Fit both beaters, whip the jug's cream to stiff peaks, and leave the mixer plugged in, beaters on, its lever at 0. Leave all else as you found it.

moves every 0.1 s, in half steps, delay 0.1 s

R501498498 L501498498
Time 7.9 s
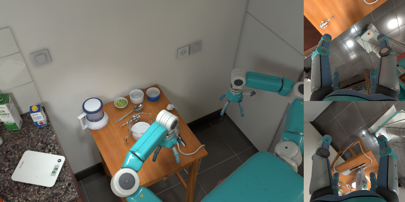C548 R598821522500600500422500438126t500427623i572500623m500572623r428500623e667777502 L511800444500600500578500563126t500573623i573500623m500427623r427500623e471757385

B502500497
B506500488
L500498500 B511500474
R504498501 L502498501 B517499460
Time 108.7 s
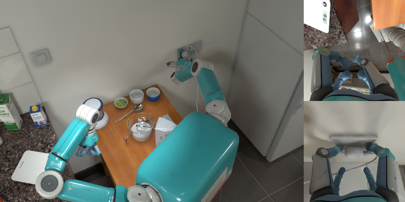C548 R551840649533499594566429476075t500456623i544500623m500545623r455500623e561787559 L427790437486597480555525580006t500500623i519500591m500481591r481500591e406755383

R500496475499502504500
R500496460t500499500
R498498447t500501500
R497502442499500504500t500502500
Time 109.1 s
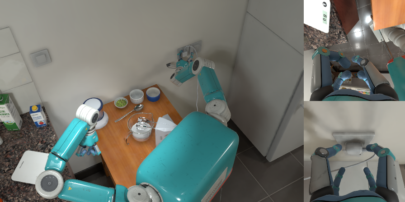C548 R550840644534500594567430476078t500453623i545500623m500545623r455500623e562784559 L426790437486597480555525580006t500500623i519500591m500481591r481500591e406755383

R496514440494498511500
R499528449486496519500
R501548469478494531500
R502562486470494541500
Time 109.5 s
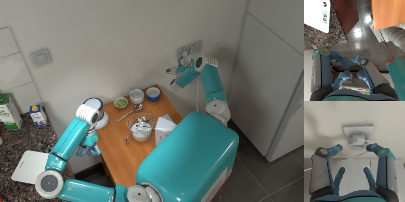C548 R549844632532507594572434481076t500455623i545500623m500545623r455500623e566780560 L426790437486597480555525580006t500500623i519500591m500481591r481500591e406755383

R501566492467494544500
R499562489469492545500
R497552489470492547500
R494540487470490547500
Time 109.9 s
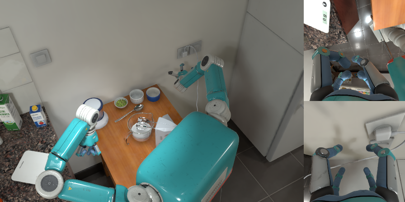C548 R549860629518540590592461499076t500455623i545500623m500545623r455500623e576780559 L426790437486597480555525580006t500500623i519500591m500481591r481500591e406755383

R487526488472488548500
R482516484474488548500
R477506480474488548500
R474498475474486548500
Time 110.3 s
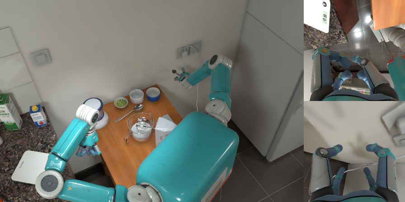C548 R545866626496558581599493510076t500455623i545500623m500545623r455500623e584778558 L427790437486597480555525580006t500500623i519500591m500481591r481500591e406755383

R470490467474484548500
R467486458473482546500
R463482451473480546500
R464482449474480542500
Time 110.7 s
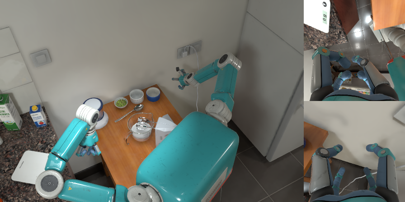C548 R538865619465566567593531518076t500455623i545500623m500545623r455500623e595776555 L427790437486597480555525580006t500500623i519500591m500481591r481500591e406755383

R472488451479484533500
R477490455483486528500
R479492455483486526500
R482492457483488522500
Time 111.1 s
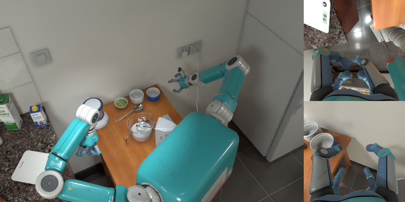C548 R530863608440563550579557522076t500455623i545500623m500545623r455500623e605780552 L427790437486597480555525580006t500500623i519500591m500481591r481500591e406755383

R484494457483492520500
R484494457485492520500
R486494458485492520500
R487496448481492526500
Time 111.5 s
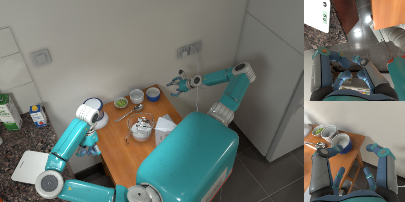C548 R526862597426558536566573519076t500455623i545500623m500545623r455500623e616791545 L426790437486597480555525580006t500500623i519500591m500481591r481500591e406755383

R485498428473490533500
R489500415469492538500
R496500408466496540500
R502502408464500541500
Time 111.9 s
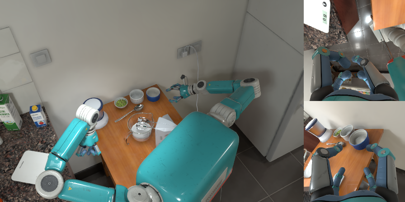C548 R523862583414546521548587508076t500455623i545500623m500545623r455500623e623806536 L427790437486597480555525580006t500500623i519500591m500481591r481500591e406755383

R510504411463504543500
R519506414462510540500
R526508418463514538500
R533508422463518538500
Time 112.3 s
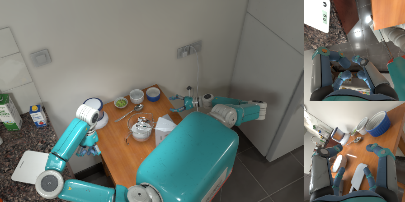C548 R525863561403520515516596478076t500455623i545500623m500545623r455500623e631829508 L427790437486597480555525580006t500500623i519500591m500481591r481500591e406755383

R538510426463522537500
R545510426464526533500
R550508423464528533500
R551504413466528533500
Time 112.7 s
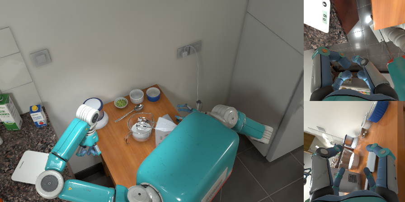C548 R533865547404502527489588455076t500455623i545500623m500545623r455500623e633837486 L427790437486597480555525580006t500500623i519500591m500481591r481500591e406755383

R549498398469524532500e491486350
R540492387476512524500e501464379
R523492381486494512500e516450423
R507500387493480502500e527450467
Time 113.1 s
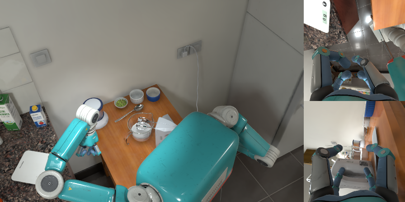C548 R544865523410490543463570439076t500455623i545500623m500545623r455500623e633831451 L427790437486597480555525580006t500500623i519500591m500481591r481500591e406755383

R499512405497474491500
R497518432499476485500
R499516458500482487500
R499510477500488494500
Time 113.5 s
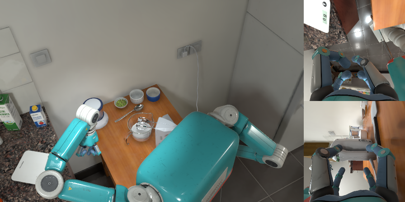C548 R544867505405496530476570432076t500455623i545500623m500545623r455500623e637825451 L427790437486597480555525580006t500500623i519500591m500481591r481500591e406755383

R499504489499494496500
hold
hold
R487498500
